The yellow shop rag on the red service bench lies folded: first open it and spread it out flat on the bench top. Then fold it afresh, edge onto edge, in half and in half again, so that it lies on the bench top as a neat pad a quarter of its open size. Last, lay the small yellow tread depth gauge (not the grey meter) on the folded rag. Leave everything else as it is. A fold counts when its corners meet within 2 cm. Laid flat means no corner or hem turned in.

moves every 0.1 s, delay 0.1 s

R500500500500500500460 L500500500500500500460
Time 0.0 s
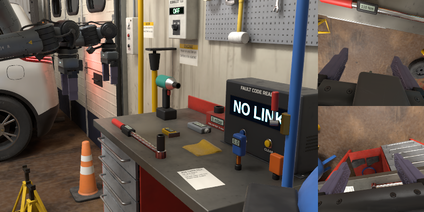C513 R426555540500600500455500589094e360516480 L448555624500600500545500411094e360515616

R518498504502494495460 L506498501503506496460
R546496511504486488460 L516495503507514490460
R563495515505481486500 L523494505509519487500
R565494516504479487463 L524493504509522488500
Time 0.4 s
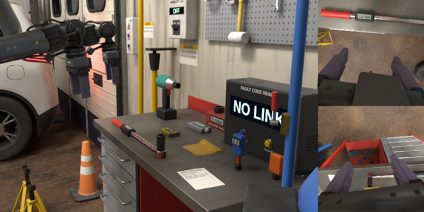C513 R435554542508600503446502584079e364517482 L451554625507600505536502407094e359515617

R563494515502476491500 L522493503507524494460
R562494513498474498500 L521493502504526500472
R562494514495473502500 L521492502503527504500
R561494514495473503500 L520493502503527505500
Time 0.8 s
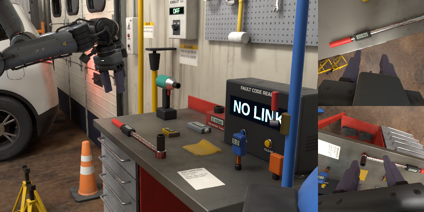C513 R463552548517598511420507559050e377521502 L461551626520598509500509400043e362514619

R560495513495473503500 L519494502503527505500
R560495513494472503500 L518494502503527506500
R560494512494472502500 L519493502503527506500
R560494512495473502500 L519493502503526505500
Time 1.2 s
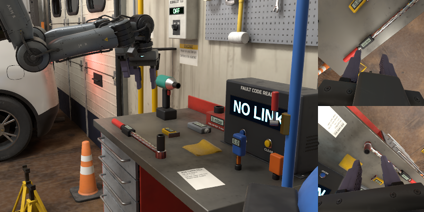C513 R494549555506600507401505515042e405517518 L471548627514599507454512412042e373508618

R559495511495474503500 L518494502503526505500
R557494512495475502500 L518494502502525505500
R546495509496480501500 L514495502502520504500
R522498503498491501500 L506497501501510502500
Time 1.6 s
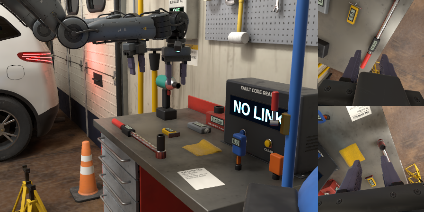C513 R520546560500600501403501475042e435500524 L479545628509599506423511437042e384499620

hold
R498503499500500499500
hold
hold
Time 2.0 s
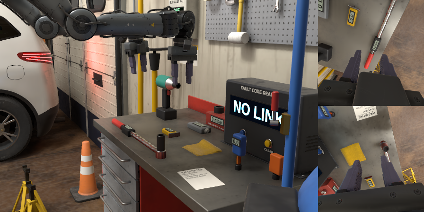C513 R522547560500600500404500470042e441494524 L480545628508599506420510441042e387497620

B502498504
B509491518
B519481535
B526475547
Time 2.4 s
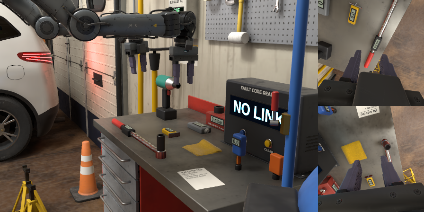C513 R524547564500600500405500469042e444494525 L480545630508599506421510439042e387497620

B526474549
B520478541
B508488524
hold
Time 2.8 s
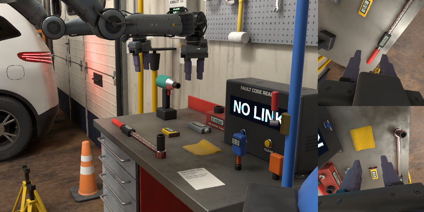C513 R536546585500600500411500455042e461494535 L483545645507599507431510428042e391497621

hold
hold
hold
R500500500
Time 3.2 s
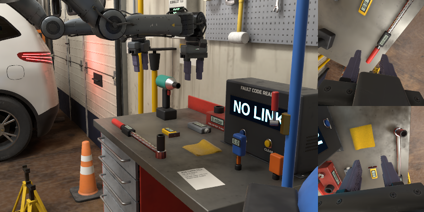C513 R535547585500600500411500455042e461494535 L482545645507599507431510428042e391497621

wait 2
R500501500 L500501500
R500505500e500505500 L500505500e500505500
R500510500e500511500 L500510500e500510500
R499515500e500515500 L499515500e500515500
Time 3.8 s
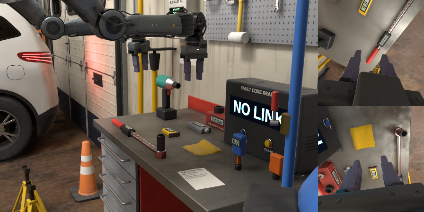C513 R535547586500600500411500455042e461495535 L481545645507599507431510428042e391498621

R500518500e500518500 L500518500e500518500
R500523500e500520499 L500523500e500520500
R500525500e500520499 L500525500e499520501
R500522500e500520499 L500522500e500520500
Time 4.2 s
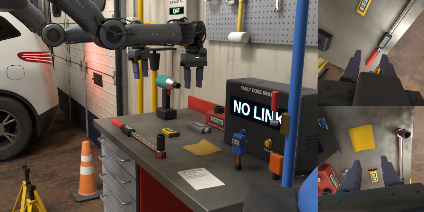C513 R535556586500600500411500455042e461503535 L481554645507599507431510428042e391505621

R500520500e500520500 L500520500e500520500
R500519500e500520500 L500519499e500520500
R500520500e500520500 L500520500e500520500
R500519500e500520500 L500519500e500520500
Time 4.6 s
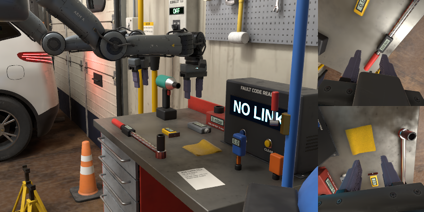C513 R535565586500600500411500455042e461512535 L481563645507599507431510428042e391514621

R500520500e500520500 L500520500e500520500
R500519500e500520500 L501519500e500520500
R500520500e500520500 L500520500e500520500
R500521500e500520500 L500520500e500520500
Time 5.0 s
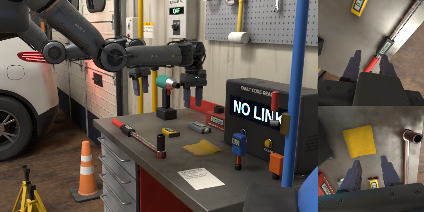C513 R535575585500600500411500455042e461521535 L481573645507599507431510428042e391523621

R500519500e500520500 L500520500e500520500
R500519500e500520500 L500519500e500520500
R500520500e500520500 L500519500e500520500
R500520500e500520500 L500520500e500520500
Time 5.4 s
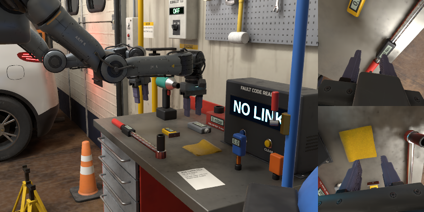C513 R535583585500600500411500455042e461530535 L481582645507599507431510428042e391532621

R500520500e500520500 L500521500e500520500
R500520500e500520500 L500520500e500520500
R500519500e500520500 L500518500e500520500
R500519500e500520500 L500519500e500520500
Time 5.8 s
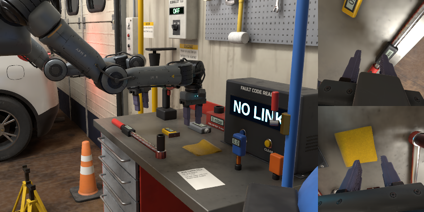C513 R535593585500600500411500455042e461539535 L481591645507599507431510428042e391541621

R500519500e500520500 L500519500e500520500
R500516500e499520501 L500517500e500520499
R500512500e499518501 L500512500e501518499
R500507500e500510501 L500507500e501510499
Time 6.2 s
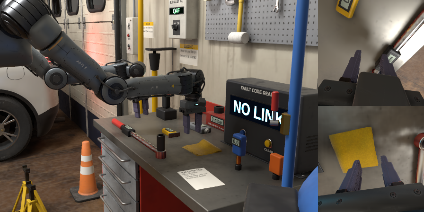C513 R535601585500600500411500455042e461548535 L481599645507599507431510428042e391550621

hold
hold
R500501500
hold
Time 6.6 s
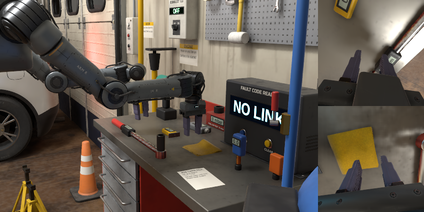C513 R535602586500600500411500455042e461550535 L482601645507599507431510428042e391553621

hold
R501518497 L500500500
R502534495
R501536495
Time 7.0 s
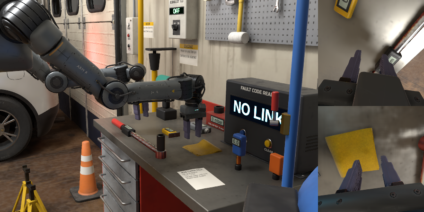C513 R535608585500600500411500455042e461550535 L482601645507599508431510428042e391553621

R501528498
R501515500
R501505500
hold
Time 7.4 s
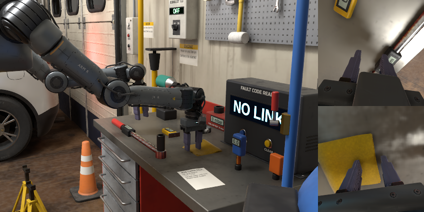C513 R536618584500600500411500455042e463549533 L481601645507599507431510428042e391553621

hold
hold
R499502500
R499504500
R500505500
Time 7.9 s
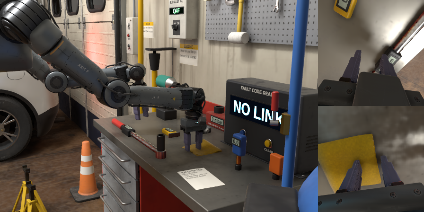C513 R536618584500600500411500455042e463549533 L481601645507599507431510428042e391553621

R501504500
R500505500
R499500500
hold
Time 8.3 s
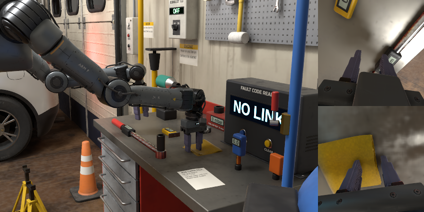C513 R536619584501600500411501455041e464549533 L482601645507599507431510428042e391553621

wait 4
R499501500500500500460
R499502500500500500460
R499502500500500500460
hold
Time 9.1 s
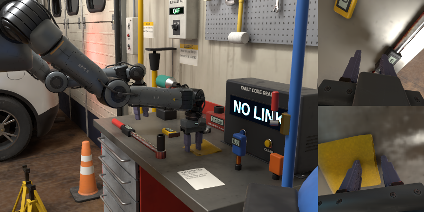C513 R536619584501600500411501455042e463549533 L481601645507599507431510428042e391553621

hold
R499502499500500500490
R499502499500500500492
R499502499500500501491
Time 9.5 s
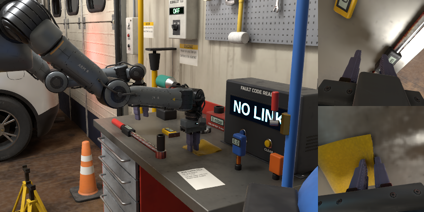C513 R536619584501600500411501455018e463550533 L481601645507599507431510428042e391553621

R499502500500500501491
R499502500500500500491
hold
R499503499500500500494
